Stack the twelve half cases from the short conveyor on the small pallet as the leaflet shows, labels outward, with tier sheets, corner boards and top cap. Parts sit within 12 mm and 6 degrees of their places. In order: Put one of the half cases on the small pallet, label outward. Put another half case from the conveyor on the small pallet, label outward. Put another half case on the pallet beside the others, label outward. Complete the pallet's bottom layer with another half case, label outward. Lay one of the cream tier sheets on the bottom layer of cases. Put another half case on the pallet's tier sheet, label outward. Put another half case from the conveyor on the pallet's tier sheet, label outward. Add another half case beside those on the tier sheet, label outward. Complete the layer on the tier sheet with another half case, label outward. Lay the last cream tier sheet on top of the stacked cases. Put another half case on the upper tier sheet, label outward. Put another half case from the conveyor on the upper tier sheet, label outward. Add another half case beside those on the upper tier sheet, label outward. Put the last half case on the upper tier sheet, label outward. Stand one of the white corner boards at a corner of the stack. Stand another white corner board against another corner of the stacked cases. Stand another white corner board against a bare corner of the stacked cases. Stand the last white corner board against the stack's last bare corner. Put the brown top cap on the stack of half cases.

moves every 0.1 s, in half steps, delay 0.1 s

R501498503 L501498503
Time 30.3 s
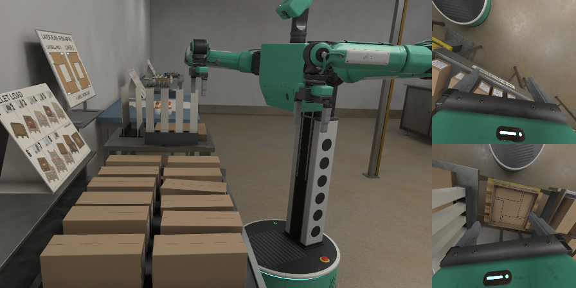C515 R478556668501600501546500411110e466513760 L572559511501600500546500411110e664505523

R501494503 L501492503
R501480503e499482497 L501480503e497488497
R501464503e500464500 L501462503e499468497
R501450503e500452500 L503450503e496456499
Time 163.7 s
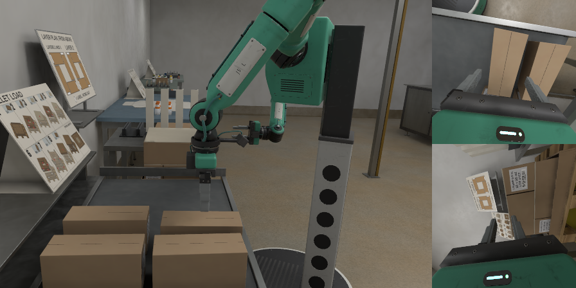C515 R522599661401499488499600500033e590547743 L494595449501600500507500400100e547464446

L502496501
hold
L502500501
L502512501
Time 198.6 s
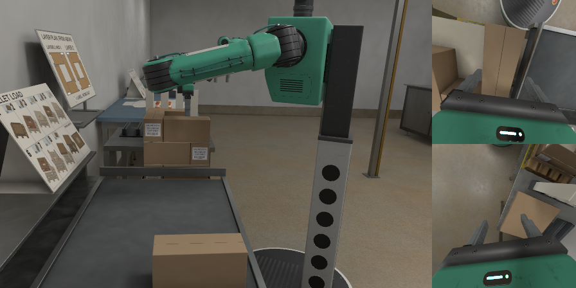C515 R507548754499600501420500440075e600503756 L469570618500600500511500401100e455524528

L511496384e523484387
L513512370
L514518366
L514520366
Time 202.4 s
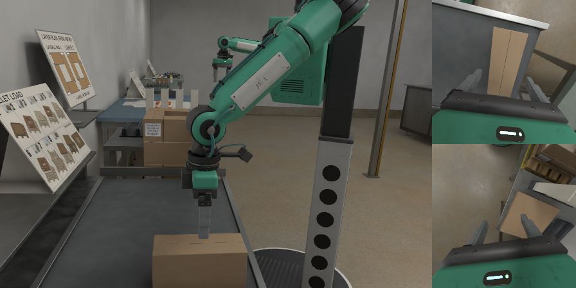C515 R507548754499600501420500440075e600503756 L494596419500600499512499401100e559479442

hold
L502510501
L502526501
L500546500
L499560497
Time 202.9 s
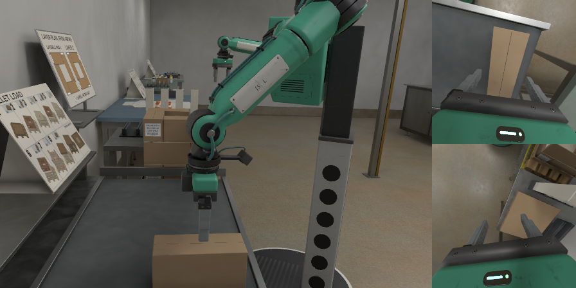C515 R507548754499600501420500440075e600503756 L494598419500600499512499401100e558480442

L498564499
L500558500
L502542501
L502526501
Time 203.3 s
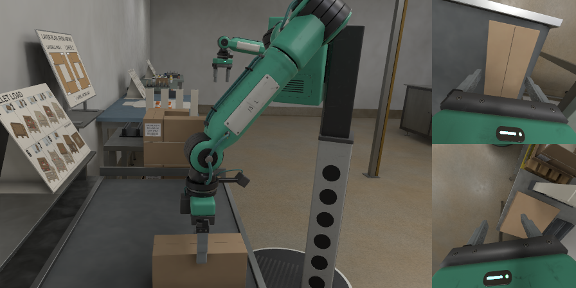C515 R507548754499600501420500440075e600503756 L494611419500600499512499401100e550486441

L503510499
hold
hold
L502498501500500500467
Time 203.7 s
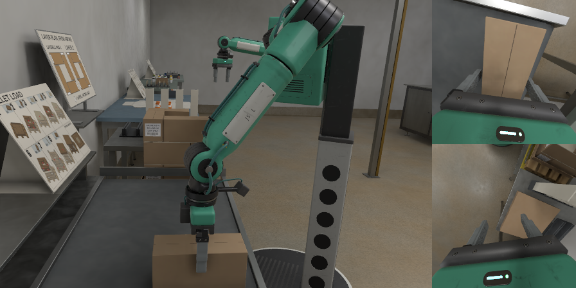C515 R507548754499600501420500440075e600503756 L494615419500600499512499401100e547487441

hold
hold
hold
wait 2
L503486503
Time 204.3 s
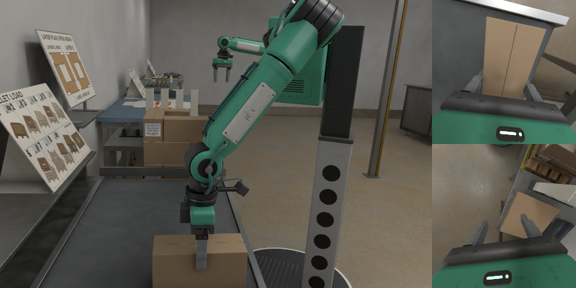C515 R507548754499600501420500440075e600503756 L494615419500600499512499401081e547487441

L501472509500504500500
L498454527500516500500
L493444551499528502500
L490436580499544502500
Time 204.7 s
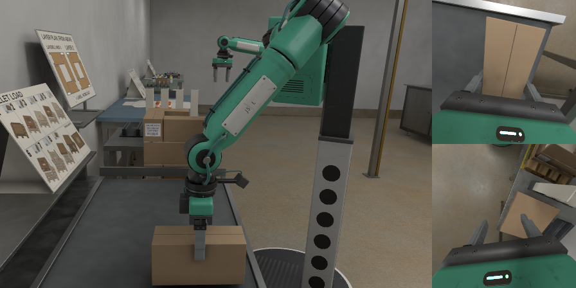C515 R507548754499600501420500440075e600503756 L493608424500600499501499400081e551483441

L487440603500556500500e526470506
L485448621500566500500e513478505
L482456626499570502500e503488503
L480456632501572503500
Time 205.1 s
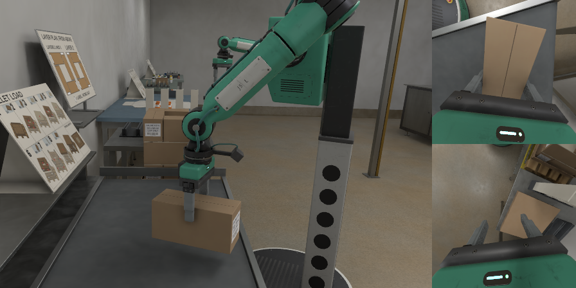C515 R507548754499600501420500440075e600503756 L489598448500600498456498410081e555477442

L483456631502572501500
L485458630500572500500
L483458631500572500500e467514498
L481458630502570501500e458526498
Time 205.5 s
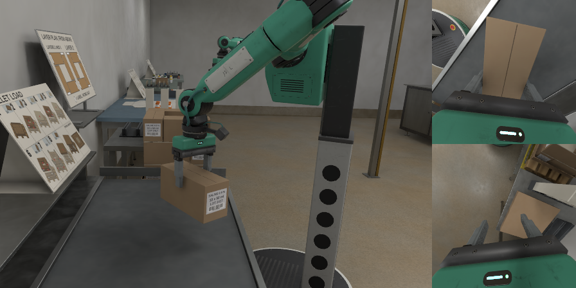C515 R507548754499600501420500440075e600503756 L485591472500600498420498440081e551476442

L482458628502570501500e444530499
L484460627500570500500e431538501
L483458631502572501500e421546503
L483458631502572501500e411554508
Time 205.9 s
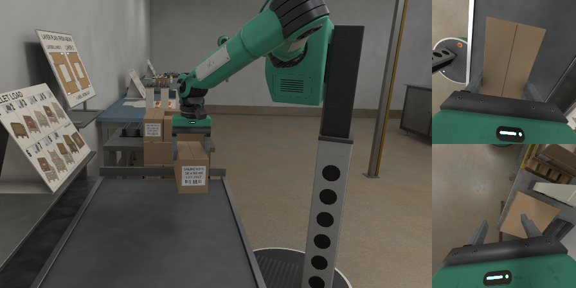C515 R507548754499600501420500440075e600503756 L481583500500600498401499489081e540482442

L483458631501572503500
L483458631501572503500
L485458630502570501500
L488458629500570500500
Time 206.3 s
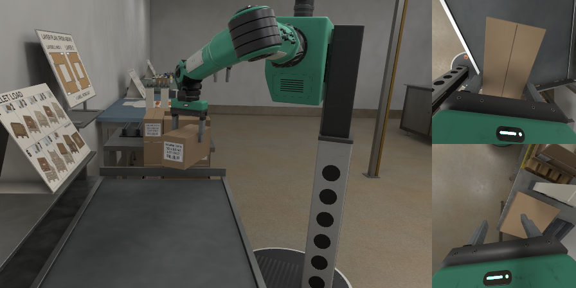C515 R507548754499600501420500440075e600503756 L476575528499600499409499541081e519495446

L494458629500572500500
L501458629502570501500
L506458631502570501500e373544605
L507458630502572501500
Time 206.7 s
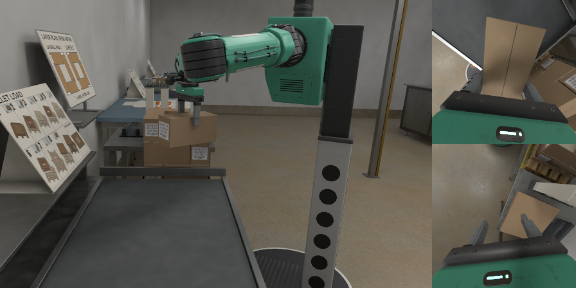C515 R507548754500600501420500440075e600503756 L475567556499600500442499582081e491509461

L509456630500572500500
L509456630502570501500
L509458628502570501500
L511458629502572501500
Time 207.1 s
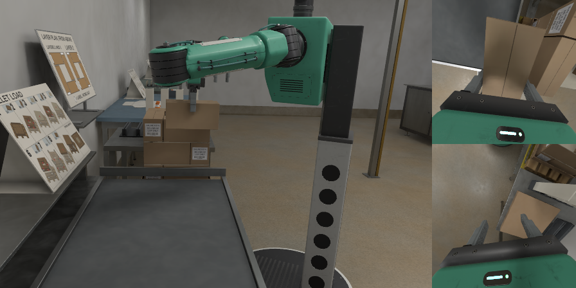C515 R507548754499600501420500440075e600503756 L476558587500600500499500600081e463515496

L512456627502572501500
L511456629502572501500e455478648
L510456627502570501500
L508456626502570501500
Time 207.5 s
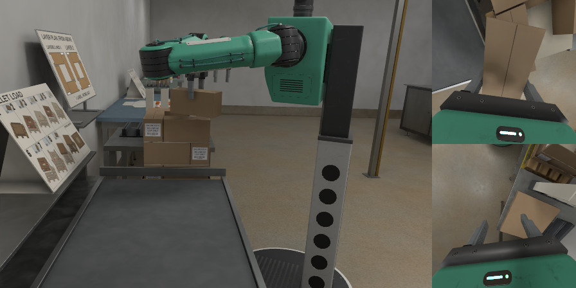C515 R507548754499600501420500440075e600503756 L478551612500600501544499590081e454513519

L509456628502570501500e487446630
L508456628502570501500e498436630
L507456623501570503500e508452621
L508464617502566501500e518474619
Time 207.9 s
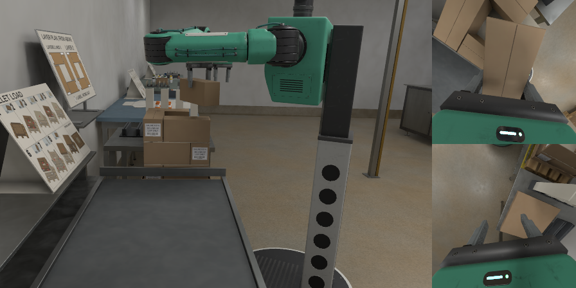C515 R507548754499600501420500440075e601503756 L480542643501600500587499549081e452502555

Re494498500 L507474608502560501500e520480607
L506500584502548501500e521496582
L502520559502534501500e517506554
L500552528503518499500e509530525
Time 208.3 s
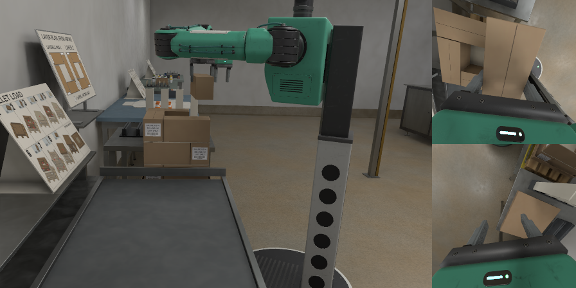C515 R507549755499600501420500440075e600503756 L481541661501600500599500516081e456499571

L499568508
L497582497
L498584495
L500574496500500500500
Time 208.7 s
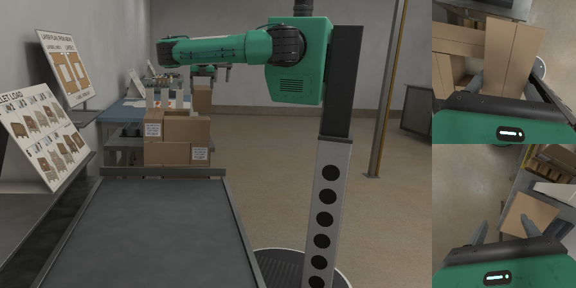C515 R507548754499600501420500440075e600503756 L481557664501600501599499511081e457507574

L501560496
L501540496
L502524494
hold
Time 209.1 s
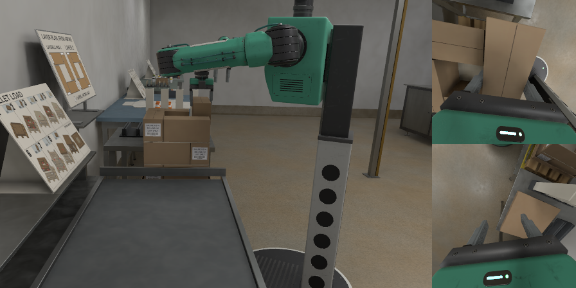C515 R507548754499600501420500440075e601503756 L481570664501600501599499510081e458515573

L501498496
hold
hold
hold
hold
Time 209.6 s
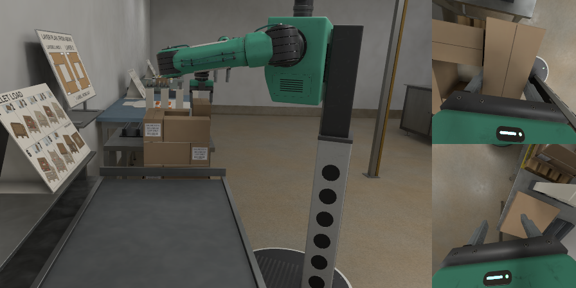C515 R507548754499600501420500440075e601503756 L481571664501600501599499510081e458516573

L502492494
hold
L500492494
hold
hold
